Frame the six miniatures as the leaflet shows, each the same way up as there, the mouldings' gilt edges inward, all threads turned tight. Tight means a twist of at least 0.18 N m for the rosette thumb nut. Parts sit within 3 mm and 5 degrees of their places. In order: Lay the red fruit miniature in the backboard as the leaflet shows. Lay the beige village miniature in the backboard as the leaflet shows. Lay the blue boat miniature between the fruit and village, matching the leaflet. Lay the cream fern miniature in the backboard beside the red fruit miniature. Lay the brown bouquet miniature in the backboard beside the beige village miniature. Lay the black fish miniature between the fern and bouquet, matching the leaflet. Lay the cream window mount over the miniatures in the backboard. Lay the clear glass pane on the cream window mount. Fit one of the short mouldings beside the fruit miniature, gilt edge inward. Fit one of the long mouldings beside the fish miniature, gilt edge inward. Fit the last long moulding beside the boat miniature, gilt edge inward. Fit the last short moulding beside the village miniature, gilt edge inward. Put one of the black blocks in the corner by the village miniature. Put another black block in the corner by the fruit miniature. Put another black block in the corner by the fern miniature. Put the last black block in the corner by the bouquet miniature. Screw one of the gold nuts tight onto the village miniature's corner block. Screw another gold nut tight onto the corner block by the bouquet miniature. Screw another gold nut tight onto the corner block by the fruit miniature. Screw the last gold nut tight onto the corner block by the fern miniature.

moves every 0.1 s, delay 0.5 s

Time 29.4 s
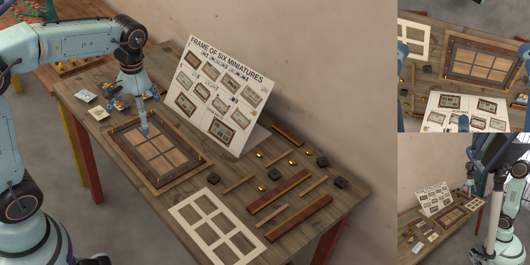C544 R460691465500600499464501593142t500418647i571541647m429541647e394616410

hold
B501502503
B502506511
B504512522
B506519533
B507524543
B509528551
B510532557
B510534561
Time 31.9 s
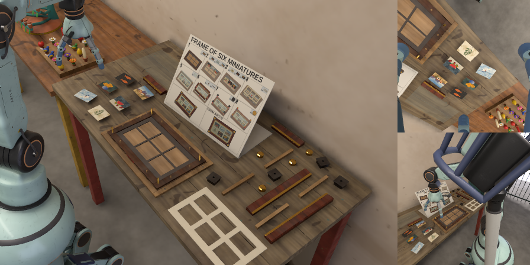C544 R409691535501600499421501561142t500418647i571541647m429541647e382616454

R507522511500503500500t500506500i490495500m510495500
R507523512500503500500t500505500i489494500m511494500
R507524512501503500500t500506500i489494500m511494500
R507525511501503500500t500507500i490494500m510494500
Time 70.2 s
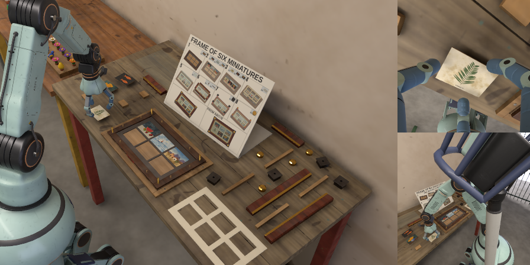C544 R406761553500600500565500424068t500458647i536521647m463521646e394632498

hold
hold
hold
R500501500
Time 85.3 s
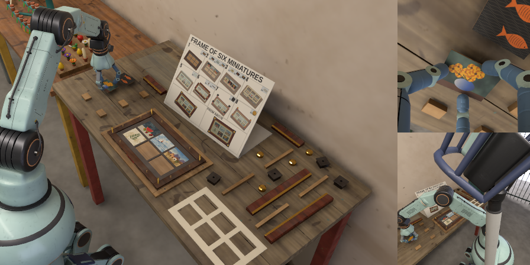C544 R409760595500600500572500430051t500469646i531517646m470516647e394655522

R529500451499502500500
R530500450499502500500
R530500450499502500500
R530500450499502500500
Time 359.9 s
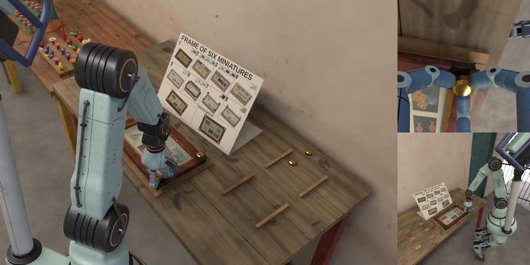C544 R472759460500600500405500469021t500480632i516509632m484508632e455622418

R500501499499541500500
R500501499500551500500
R500501499500556500500
R501500500499558501500
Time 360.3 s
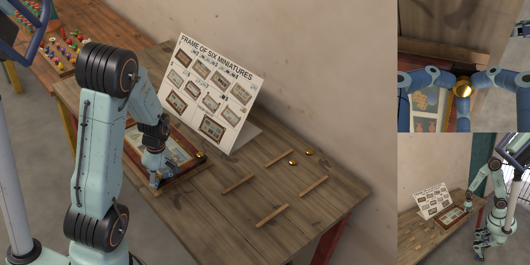C544 R472759460500600500405500469021t500481631i516509632m485508632e456622418

R501500500499558501500
R500501500500557500500
R500501500500557500500
R500501500500556500500
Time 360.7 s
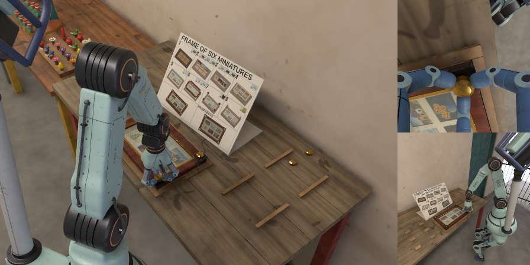C544 R472759460500600500403500525020t500481631i516508632m485508632e456622418

R500501500499556500500
R500501500499556501500
R500501500500556501500
R500501500500556500500
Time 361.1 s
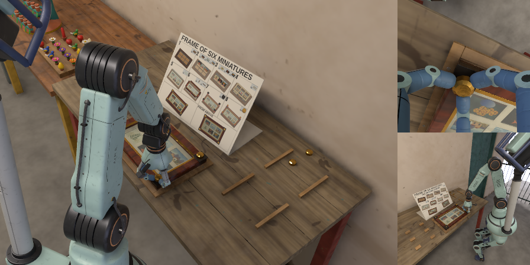C544 R472759460500600500457500590020t500481632i516508632m485508632e456622418

R500501500500557500500
R500501500500557500500
R500501500499557500500
R500501500499556500500
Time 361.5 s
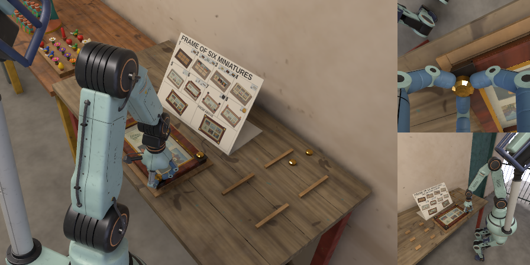C544 R472759460500600500539501592020t500481632i516508631m484508632e456622419

R500501500500556500500
R500500500500557500500
R500500500500557500500t500504498i495498498m506497496
R500500500500556500500
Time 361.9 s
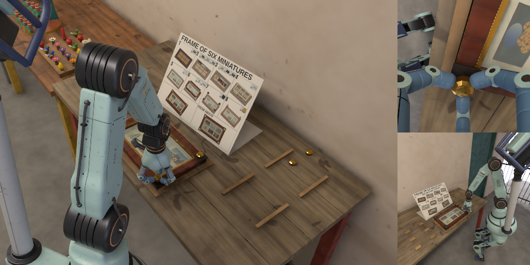C544 R472759460500600500595500531020t500481632i516508631m484508632e456622418

R500500500500556500500
R500499500499555500500
R500499500499549500500
R500500500500538500500
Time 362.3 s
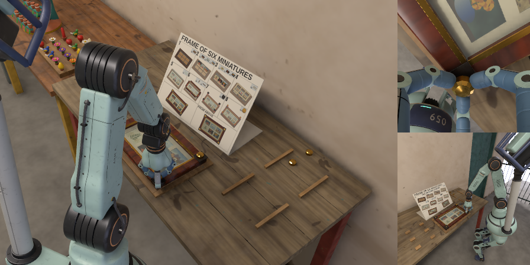C544 R472759460500600500586500448020t500481632i516508631m484508632e456622418

R500500500500521500500
R500500500500507500500
R500500500
hold
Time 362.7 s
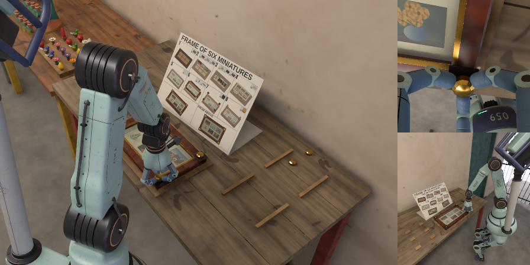C544 R472759460500600500519500402020t500481632i516508632m485508632e456622418

R500498500
R500490500
R500482500500497500500
R500484500500482500500
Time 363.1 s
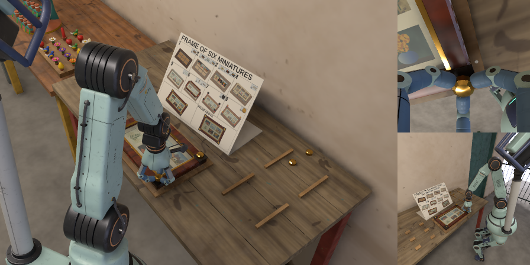C544 R472759460500600500482500402020t500481632i516508632m485508632e456622418

R500491500500465500500
R500497500500456500500
R500499500500453500500
R500499500500452500500
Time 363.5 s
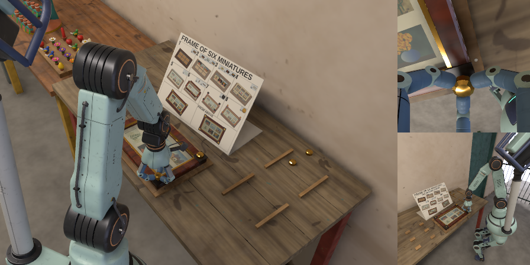C544 R472756460500600500483500401020t500481632i516508632m485508632e455621417

R500499500500453500500
R500499500500453500500
R500499500501452500500
R500500500501451500500
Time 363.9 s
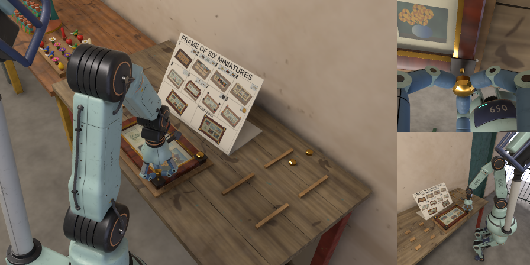C544 R472752460500600500535500406020t500481632i516508632m485508632e453620412

R500500500500452500500
R500499501500452500500
R500499501500452500500
R500500500500452500500
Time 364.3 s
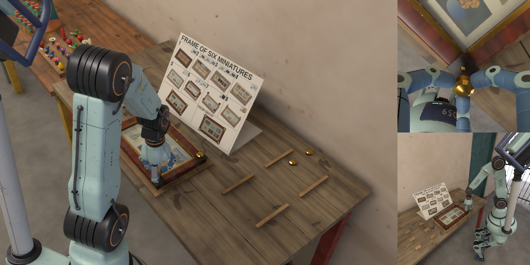C544 R472752460500600500588500453020t500481632i516508632m485508632e453620412

R500500500500452500500
R500499500500452500500
R500499500500452500500i494498497m505496497
R499500500500452500500
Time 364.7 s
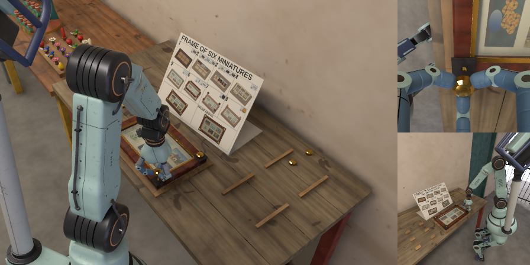C544 R472752460500600500597500524020t500481632i516508632m485508632e453619412

R499500500500453500500
R500499500500453500500
R500499500500451500500
R500499500500451500500
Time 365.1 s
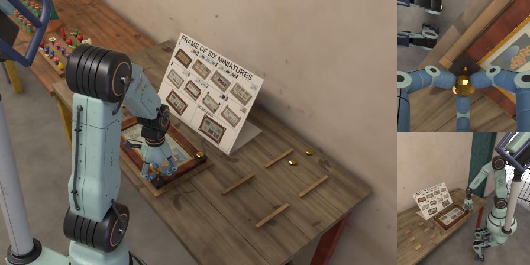C544 R472752460500600500556500583020t500481632i516508632m485508632e453619412

R500500500500452500500
R500500500501451500500
R500499500501452500500
R500499500500452500500
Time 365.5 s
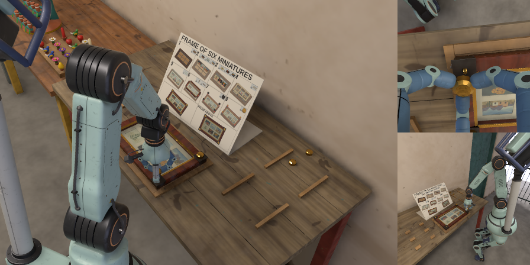C544 R472751460500600500488500599020t500481632i515509632m484507632e453619412

R500499500500453500500
R500500500500454500500
R500500500500456500500
R500500500501464500500i495496497m506498497
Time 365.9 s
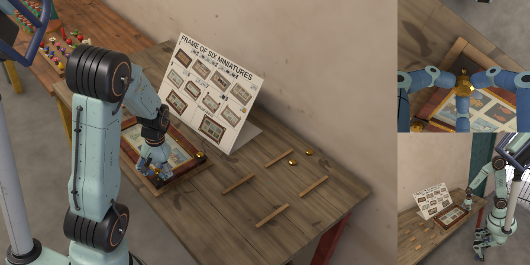C544 R472751460500600500424500565020t500481632i515509632m484507632e453619412

R500499500501475500500
R500499500500487499500
hold
R500500500500500500500
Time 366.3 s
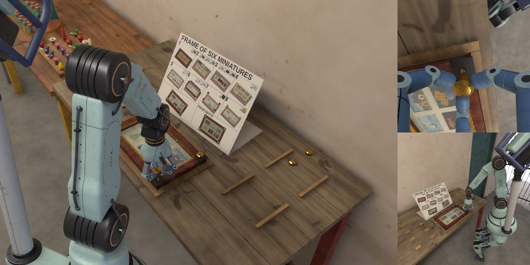C544 R472751460500600499400500500020t500481632i515509632m484507632e453619411

hold
hold
R500508500
R500516500
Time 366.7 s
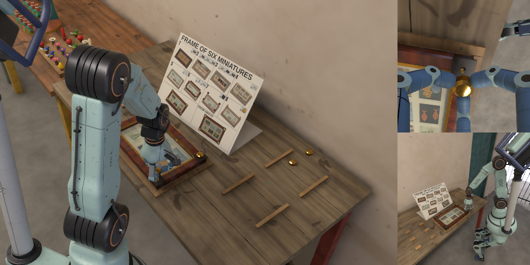C544 R472751460500600500405500469020t500481632i516508632m485508632e453619411

R500517501
R500515501
R500511500
R500507499
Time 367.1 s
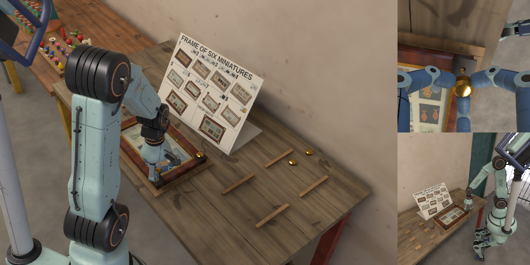C544 R472751460500600500405500469020t500481632i516508632m485508632e453619411

hold
hold
hold
R500501500500513500500
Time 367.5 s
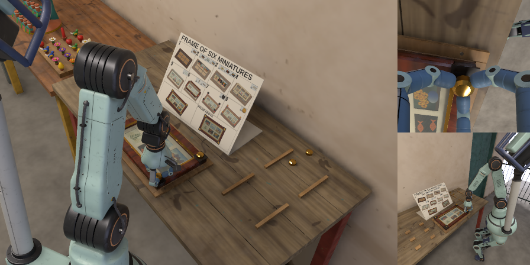C544 R472758461500600500405500469020t500481632i516508632m485508632e455622418

R500501500500528500500i494498497m505496497
R500500500500541500500
R500499500500551500500
R500499500500556500500
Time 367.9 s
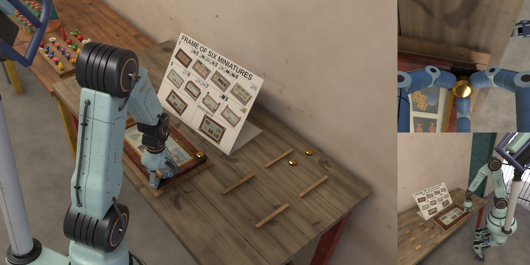C544 R472759461500600500405500469020t500481631i516508632m485508632e456622419

R501500500500557501500
R501500500500556501500
R500500500499556500500
R500500500499555500500
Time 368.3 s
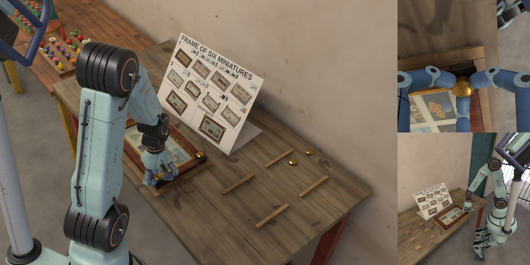C544 R472759461500600500401500515020t500481631i515508632m484508632e456622419

R500500500500556500500
R501500500500557500500
R501500500500557501500
R500500500500557501500
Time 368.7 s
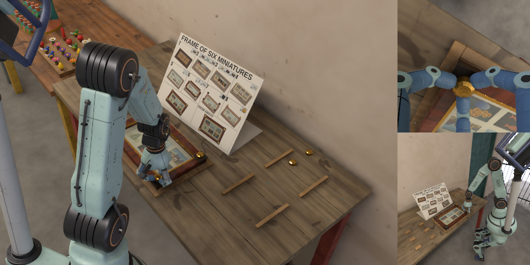C544 R472759461500600500447500585020t500481631i515508632m484508632e456622419

R500500499500557500500
R500500499500556500500
R500499499500557500500
R500500499500556500500t500502499m507496496
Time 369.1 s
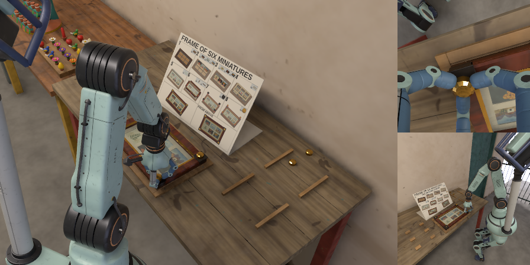C544 R472760461500600499528500596020t500481631i515508632m484508632e456622419

R500500499500557500500
R500500499500555500500
R500499499500556500500
R500499500500556500500
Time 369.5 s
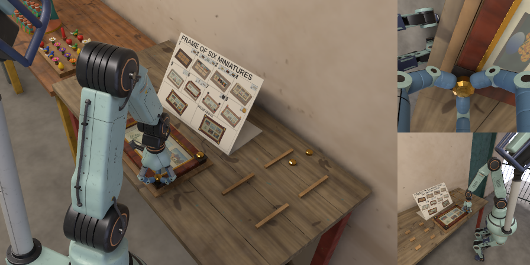C544 R472760461500600500591500542020t500481631i515508632m484508632e456622419

R500499500500556500500
R500499500500557500500
R500499500500556500500
R500499500500547500500t500503499i494499497
